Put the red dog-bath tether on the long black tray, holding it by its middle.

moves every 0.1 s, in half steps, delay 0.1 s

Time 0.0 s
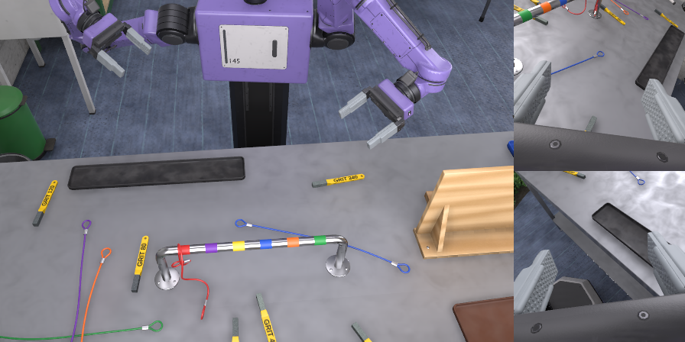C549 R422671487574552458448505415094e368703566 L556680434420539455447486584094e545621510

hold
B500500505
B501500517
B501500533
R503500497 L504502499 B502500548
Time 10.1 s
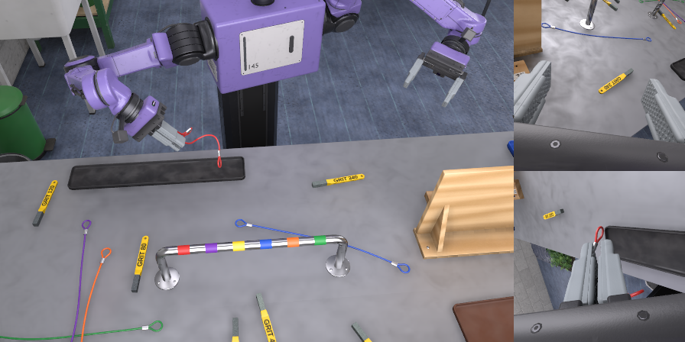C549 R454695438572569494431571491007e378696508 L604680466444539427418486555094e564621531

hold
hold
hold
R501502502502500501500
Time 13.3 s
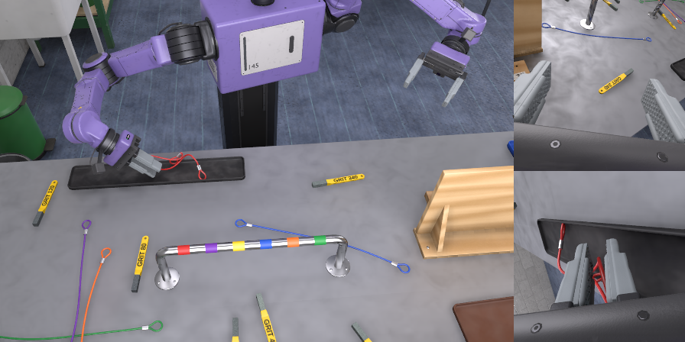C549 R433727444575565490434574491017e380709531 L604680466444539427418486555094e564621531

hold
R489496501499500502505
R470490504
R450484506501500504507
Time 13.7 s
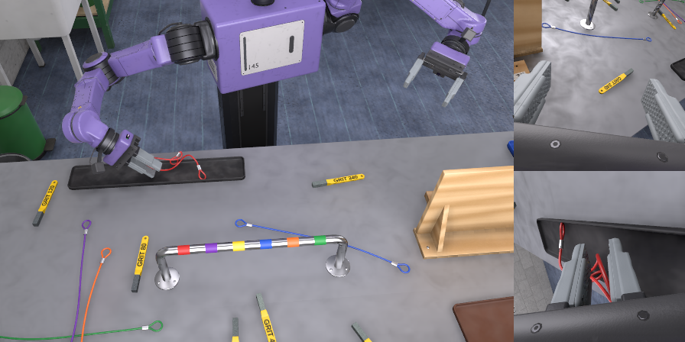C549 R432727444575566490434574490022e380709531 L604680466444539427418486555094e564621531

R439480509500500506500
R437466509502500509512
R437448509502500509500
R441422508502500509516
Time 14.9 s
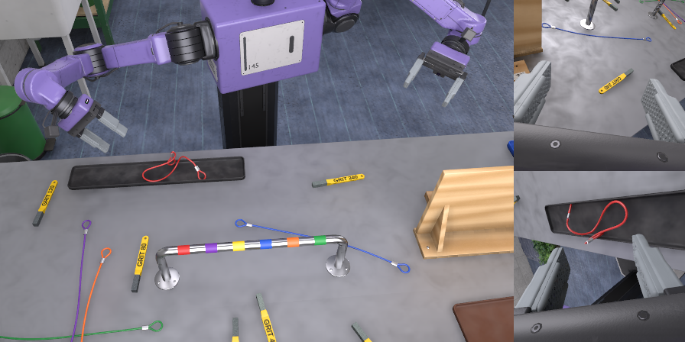C549 R410702447567574491426566491066e376697528 L604680466444539427418486555094e564621531

hold
hold
hold
hold
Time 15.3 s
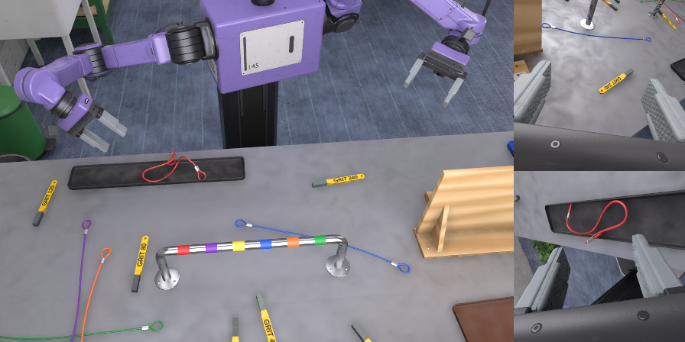C549 R410701447567574491426566491066e376697528 L604680466444539427418486555094e564621531

hold
hold
hold
hold
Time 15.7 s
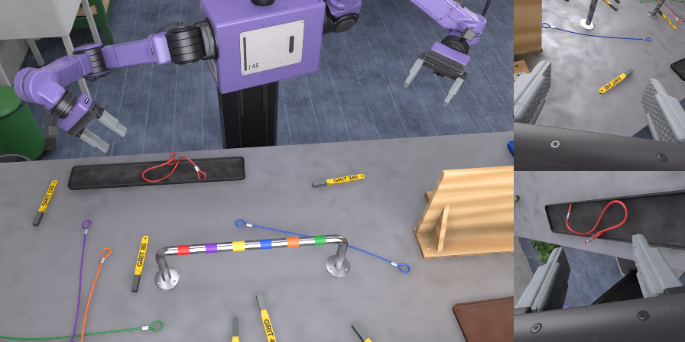C549 R410701447567574491426566491066e376697528 L604680466444539427418486555094e564621531

done
